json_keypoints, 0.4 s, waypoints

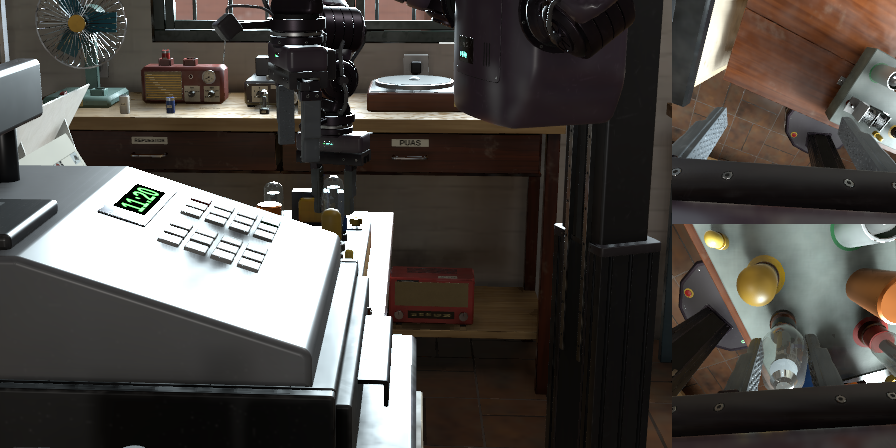R 347 -76 134, -1 0 -100, 80 -59 -1, 40. L 508 300 314, 0 0 -100, -2 -100 0, 110. Base. Camera 852 1579 561, -28 -92 -26, -96 29 0
{"right": {"points": [348.1, -75.9, 254.0, 322.9, -57.7, 134.2, 371.5, -93.6, 133.8]}, "left": {"points": [507.8, 300.4, 433.8, 506.5, 235.5, 313.8, 508.9, 365.5, 313.9]}, "base": [0.0, 0.0, 0.000]}

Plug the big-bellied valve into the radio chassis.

{"right": {"points": [347.1, -76.8, 246.1, 327.2, -61.7, 126.2, 367.0, -90.4, 126.0]}, "left": {"points": [507.7, 300.0, 433.9, 506.5, 235.3, 313.7, 508.8, 365.3, 314.1]}, "base": [-0.1, 0.0, 0.000]}
